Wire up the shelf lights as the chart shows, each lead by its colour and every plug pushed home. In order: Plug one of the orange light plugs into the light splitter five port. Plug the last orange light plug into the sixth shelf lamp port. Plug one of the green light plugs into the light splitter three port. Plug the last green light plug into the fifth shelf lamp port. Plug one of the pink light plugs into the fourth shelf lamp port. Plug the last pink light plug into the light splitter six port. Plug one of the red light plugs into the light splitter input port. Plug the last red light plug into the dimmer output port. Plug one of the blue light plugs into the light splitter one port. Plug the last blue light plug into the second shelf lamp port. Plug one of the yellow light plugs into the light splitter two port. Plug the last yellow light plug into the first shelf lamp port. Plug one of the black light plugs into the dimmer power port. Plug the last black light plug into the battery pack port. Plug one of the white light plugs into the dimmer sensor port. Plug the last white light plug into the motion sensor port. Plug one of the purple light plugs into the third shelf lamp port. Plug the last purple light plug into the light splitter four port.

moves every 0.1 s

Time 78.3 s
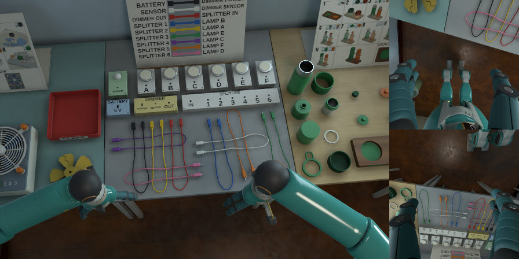C568 R539747298500600499404500470126t500425646i512574647m488574647e598701254 L438764299500600501596499529126t500575645i512426647m488426647e373723266

hold
hold
R499501501500500501500
R497502503501500502500
R495504505502500503500
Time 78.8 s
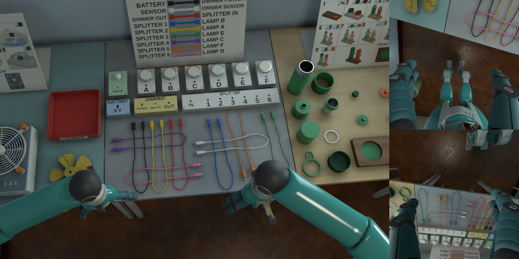C568 R538747299498600500404499470126t500425646i512574647m488574647e598701254 L438764299500600501596499529126t500575645i512426647m488426647e373723266

R493505507503500504500
R492506508503499505500
R490507510504499506500
R487508512504500507500
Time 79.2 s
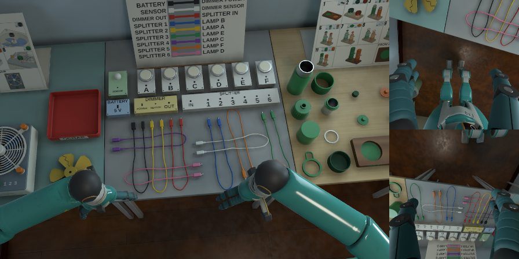C568 R534750303490599505405492469126t500425646i512574647m488574647e598703255 L438764299500600501596499529126t500575645i512426647m488426647e373723266

R485509514505499508500
R483510515506499510500
R481509516507499511500e503507503
R479508516507499511500e504509505
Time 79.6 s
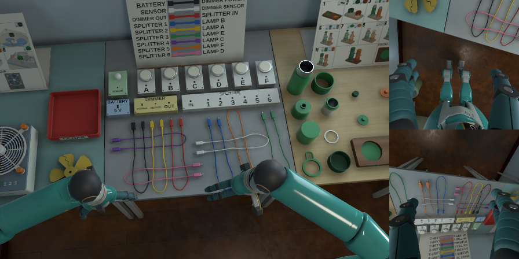C568 R526754310476596514407481467126t500425646i512574647m488574647e599705257 L438764299500600501596499529126t500575645i512426647m488426647e373723266

R477508517507498512500e503508505
R475507517508497513500e502507505
R473505517509497514500e502507505
R471504516509497515500e503507505
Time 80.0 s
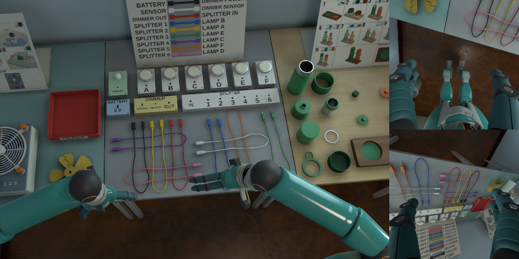C568 R516757317459588522413470461126t500425646i512574647m488574647e600709260 L438764299500600501596499529126t500575645i512426647m488426647e373723266

R470502515509497516500e502508506
R468500513510496517500e501508507
R467498510510496518500e501509508
R466494507510495519500e500508508
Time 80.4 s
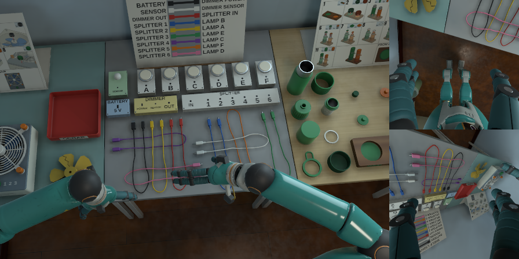C568 R499756323434569532427453450126t500425646i512574647m488574647e601713264 L438764299500600501596499529126t500575645i512426647m488426647e373723265

R466492504511495519500e499508509
R467490501510495519500
R467485497510494521500
R468484493510493521500
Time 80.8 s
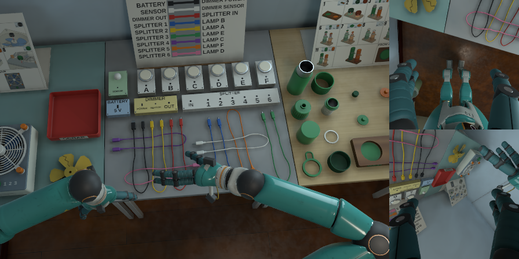C568 R484750323415541534448443436126t500425646i512574647m488574647e600717269 L438764299500600501596499529126t500575645i512426647m488426647e373723266

R470481488510493522500
R473478484508492523500
R476476479506492524500e493504514 Le500500501
R476474473501490526500e489502518
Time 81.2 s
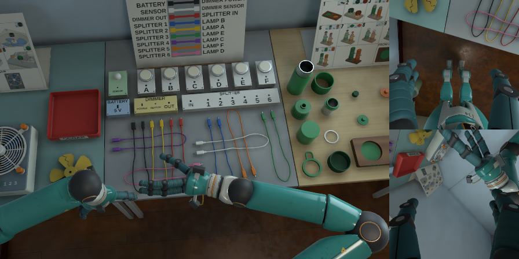C568 R472739315403505526477437426126t500425646i512574647m488574647e598720275 L438764299500600501596499529126t500575645i512426647m488426647e373723266

R475473465492486527500e485505523
R476479459483481524500e483508526
R481483460479479518500e483505524
R485488461478477513500e484505522
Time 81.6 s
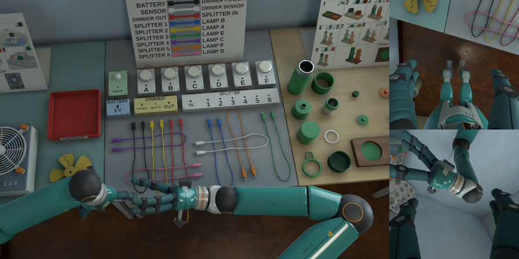C568 R463730297403477501519419444126t500425646i512574647m488574647e591722285 L438764299500600501596499529126t500575645i512426647m488426647e373723266

R488490462478475510500e481506522
R490491464479474508500e479503522
R492491467482473506500e477502522
R493492469485472504500e474500522
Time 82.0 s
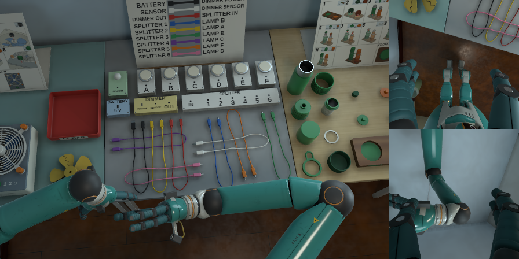C568 R459725281412462473543412483126t500425646i512574647m488574647e583724294 L438764299500600501596499529126t500575645i512426647m488426647e373724266

R493494473489471502500e469498523
R493499477494469500500e466492523
R494506480499468496500e461487521
R495513481503468492500e459484518
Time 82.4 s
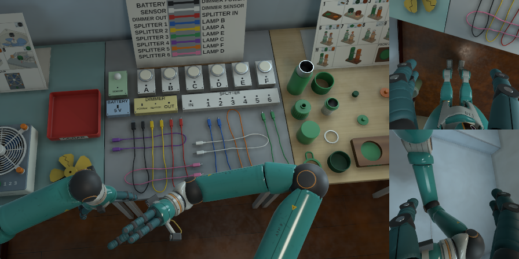C568 R457726270432461438542410510126t500425646i512574647m488574647e568721304 L438765299500600501596499529126t500575645i512426647m488426647e373724266

R498518482506468488500e457481514
R501525484509469483500e457481511 Le500497500
R504529488511470479500e458480507
R507530493512473477500e459478503
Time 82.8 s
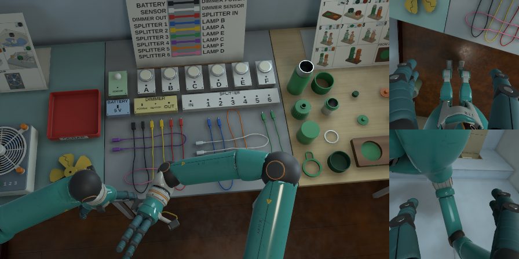C568 R459738264461487409511401510126t500425646i512574647m488574647e549712308 L439764299500600501596499529126t500575645i512426647m488426647e373723265

R510531499514476474500
R512528505516478473500
R513526510517481472500
R513523514517484472500
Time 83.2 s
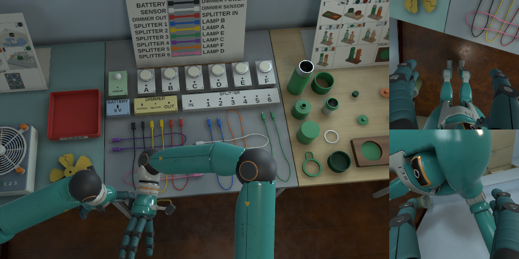C568 R465751266492519402470406484126t500425646i512574647m488574647e534704308 L438764299500600501596499529126t500575645i512426647m488426647e373723266

R513518517518487473500
R513513518518490475500
R513509519518492477500
R512506520517493479500
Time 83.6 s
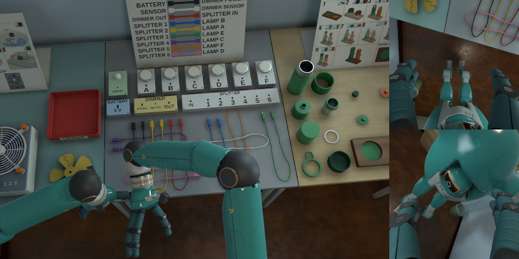C568 R471757274515540410446427459126t500425646i512574647m488574647e523696304 L438764299500600501596499529126t500575645i512426647m488426647e373723266

R509503519515495481500
R507501516513497484500
R507500514512498486500
R506499512510498489500
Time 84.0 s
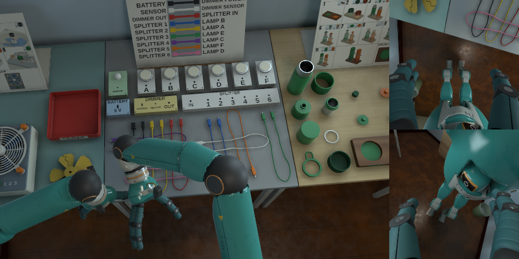C568 R475758282533552422432456442126t500425646i512574647m488574647e516692300 L438764299500600501596499529126t500575645i512426647m488426647e373723266

R504498509507498492500
R502499505504499495500
R501500502502500498500
hold
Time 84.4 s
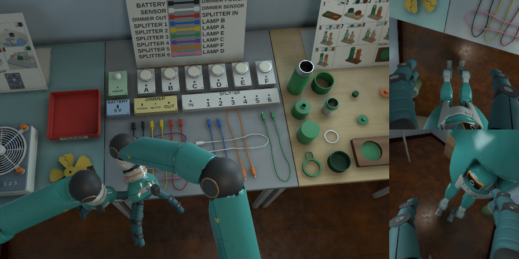C568 R476757284537554425430463439126t500425646i512574647m488574647e513690298 L438764299500600501596499529126t500575645i512426647m488426647e373723266

hold
Rt500504500i500496500m500496500 L490498498t500496500i500504500m500504500
Rt500512500i500488500m500488500 L479496496501500499500t500488500i500512500m500512500
Rt500512500 L465493494504501497500t500488500i500512500m500512500
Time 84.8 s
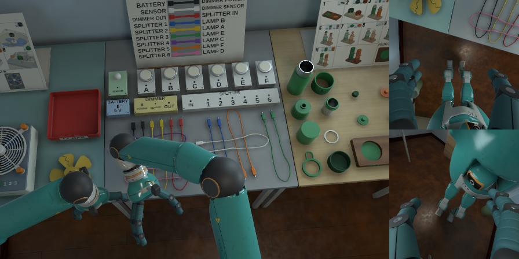C568 R476757284537554425430463439115t500433646i512565647m488565647e513690298 L432763298502600502596498529115t500567646i512434647m488434647e369723263

Rt500510499i500489499m500489499 L455490492506501495500t500490500i500511500m500511500
Rt500507500i500489500m500489500 L447489491507501494500t500493500i500511500m500511500
Rt500506500i500489500m500489500 L443489490508502493500t500495500i500511500m500511500
Rt500505500i500488500m500488500 L442489489509502493500t500495500i500511500m500511500
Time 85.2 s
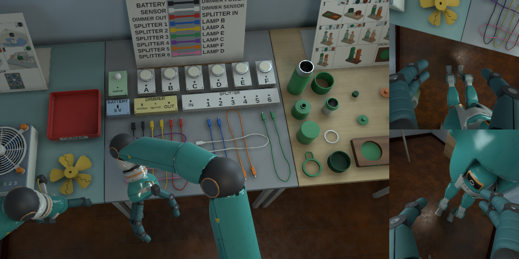C568 R476757284537554425430463439092t500443646i512552647m488552647e513690298 L409758294512598514596485525093t500558646i512448647m488448647e350724242

Rt500506500i500489500m500489500 L442489489510502493500t500494500i500511500m500511500
Rt500507500i500488500m500488500 L442489490510502492500t500492500i500511500m500511500e476495429
Rt500508500i500488500m500488500 L442489490510501492500t500491500i500511500m500511500e485489428
Rt500509500i500488500m500488500 L441488490511501493500t500491500i500512500m500512500
